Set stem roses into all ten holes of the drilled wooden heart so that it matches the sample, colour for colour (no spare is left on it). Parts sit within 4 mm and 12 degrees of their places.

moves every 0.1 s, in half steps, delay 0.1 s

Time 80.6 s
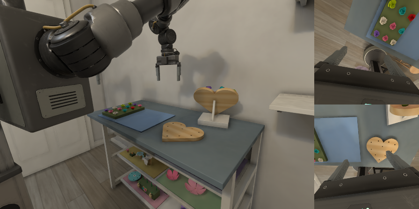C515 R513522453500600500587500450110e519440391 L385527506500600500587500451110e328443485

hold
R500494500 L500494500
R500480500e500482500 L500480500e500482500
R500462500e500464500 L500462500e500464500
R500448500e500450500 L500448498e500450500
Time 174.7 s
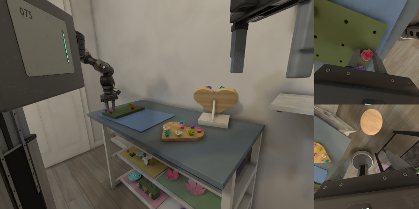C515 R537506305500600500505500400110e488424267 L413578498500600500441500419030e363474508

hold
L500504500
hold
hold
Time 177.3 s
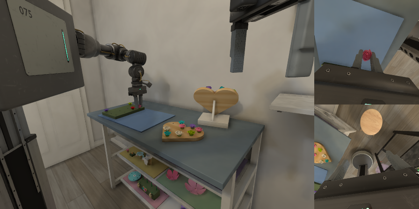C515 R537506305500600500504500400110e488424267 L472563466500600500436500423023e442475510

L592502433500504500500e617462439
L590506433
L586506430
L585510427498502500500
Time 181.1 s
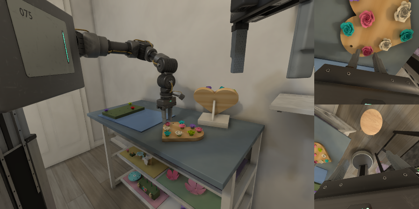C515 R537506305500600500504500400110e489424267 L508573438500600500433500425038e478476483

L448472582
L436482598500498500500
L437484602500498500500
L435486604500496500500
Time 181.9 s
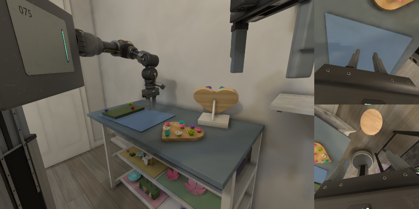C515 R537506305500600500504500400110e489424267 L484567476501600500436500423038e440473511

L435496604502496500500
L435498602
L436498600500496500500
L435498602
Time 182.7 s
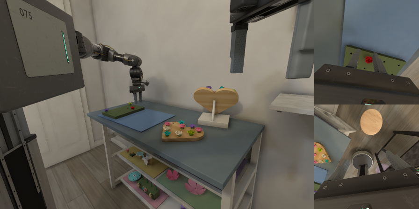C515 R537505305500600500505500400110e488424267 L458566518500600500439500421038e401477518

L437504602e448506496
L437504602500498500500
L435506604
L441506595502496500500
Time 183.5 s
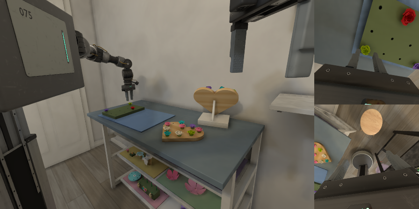C515 R537505305500600500505500400110e488424267 L438570550500600500441500419038e393477517

L504514501
L504506499500500500500
hold
hold
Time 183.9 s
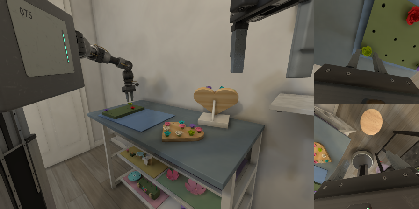C515 R537506305500600500504500400110e488424267 L438572550500600500441500419038e394477517

hold
L499514498
L499526498
L498530500
L500526500500500500485
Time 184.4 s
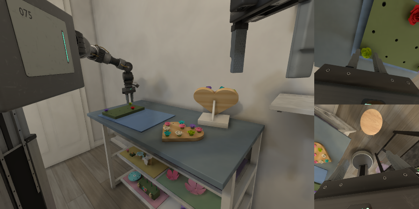C515 R537506305500600500505500400110e488424267 L438576550500600500441500419038e395477517

L500518500
L500510498
hold
hold
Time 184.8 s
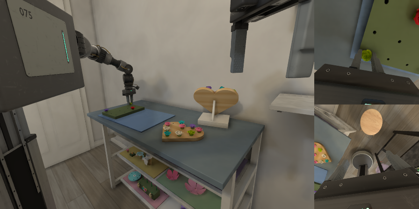C515 R537506305500600500505500400110e488424267 L438578550500600500441500419025e397477517

L500502500
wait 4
L500498500
L500490500
L500470500
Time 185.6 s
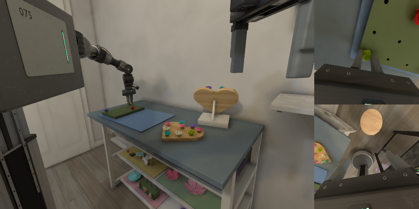C515 R537506305500600500504500400110e488424267 L438578550500600500441500419023e396477517

L501454496
L515448481
L530454460500502500500
L550466434
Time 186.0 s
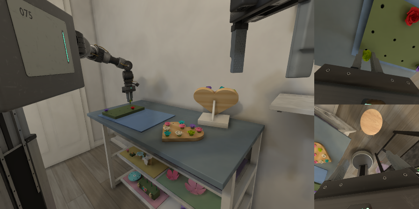C515 R537505305500600500504500400110e488424267 L440570548500600500441500419024e393476517

L563474416500502500500
L571482408500504500500
L571486408
L569492407
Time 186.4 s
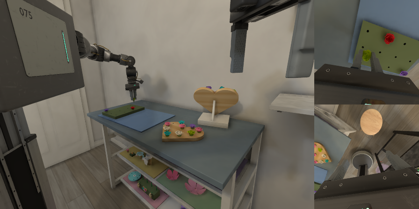C515 R537506305500600500504500400110e488424267 L452565531500600501439501420024e398476517

L571492406498502500500
L569496407498504500500
L571496406
L569498407500504500500
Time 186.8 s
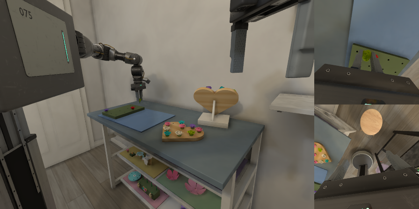C515 R537506305500600500504500400110e488424267 L466563513500600500438501421024e411475517

Re500500500 L571496406e593492489
L571498406
L571498408498502500500
L568502409498504501500
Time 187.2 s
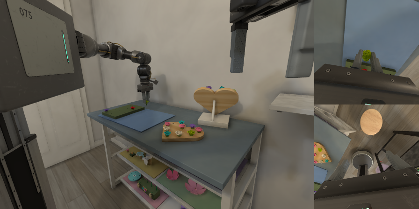C515 R537506305500600500504500400110e488424267 L480563494500600501437501422023e430474514

L568502409
L571504408500504500500e601494456
L571504406e602492450
L569504407e599492447
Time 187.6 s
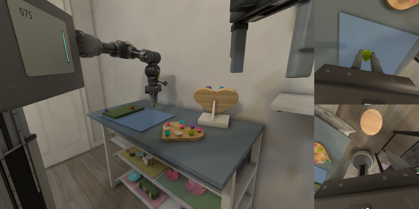C515 R537505305500600500504500400110e489424267 L495564476500600500435500424024e451473506

L569506407500502500500e596498440
L569508407498504500500e589502435
L568510411e584504431
L559512421
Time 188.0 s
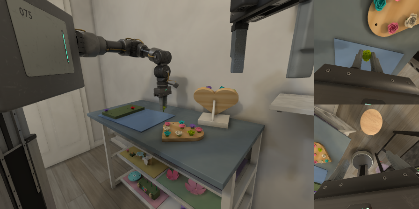C515 R537506305500600500505500400110e488424267 L508565457500600500433500425024e469473493

L547514437
L529520462
L517520481500500498500
L508518494
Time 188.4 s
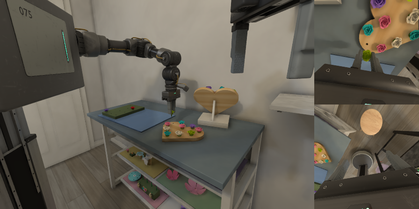C515 R537506305500600500504500400110e489424267 L517568446500600500433500425023e478476485

L502510499
hold
L500500500
hold
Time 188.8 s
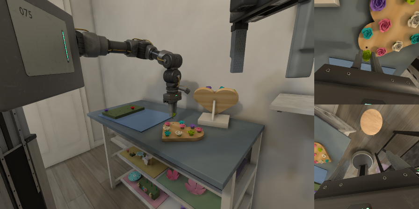C515 R537506305500600500505500400110e489424267 L518570446500600500433500425023e478477484

hold
L500514500
L502528499
L502536499
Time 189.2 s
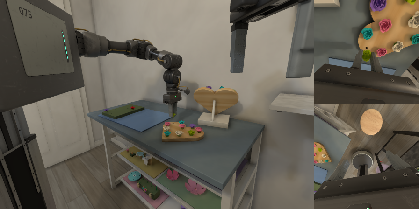C515 R537506305500600500504500400110e489424267 L518573446500600500433500425024e478478483

L502532499
L500530500
L498524501
L498518501
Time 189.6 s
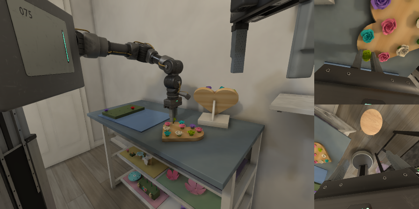C515 R537506305500600500504500400110e489424267 L518579446500600500433500425024e479482482

L500512500
L500508500
hold
hold
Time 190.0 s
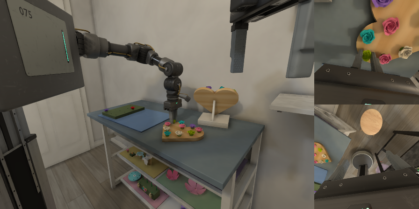C515 R537506305500600500504500400110e489424267 L518581446500600500433500425024e479483482

L500500500500500500515
hold
L500498500
hold
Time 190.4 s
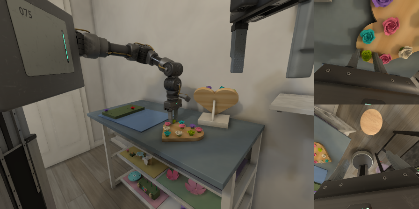C515 R537506305500600500504500400110e489424267 L518581446500600500433500425039e479483482

hold
L500496500
L500490500
L500476500
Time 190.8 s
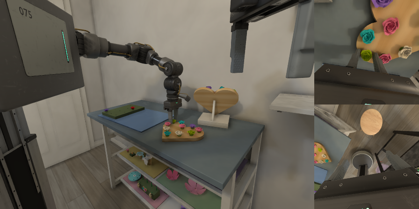C515 R537506305500600500504500400110e489424267 L518580446500600500433500425039e479483482

L498462501
L492450508
L481442518
L464444541e463458545
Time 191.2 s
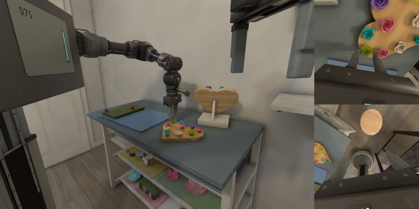C515 R537506305500600500504500400110e489424267 L517571447500600500433500425039e476477486

L446450563e442458563
L435464577e430458564
L432474579e424472562
L439484570e428482555
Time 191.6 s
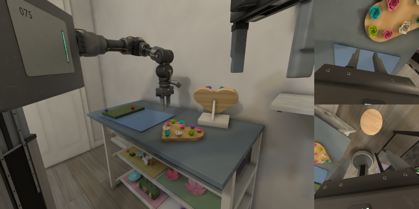C515 R537506305500600500505500400110e488424267 L505563461501600500433500425039e463470498

L450490558
L466494539
L478498526
L489496514
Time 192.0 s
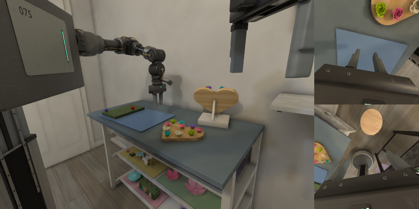C515 R537506305500600500504500400110e489424267 L497561470500600500433500425039e453469505

L494496509
L497498503500502500500
hold
hold
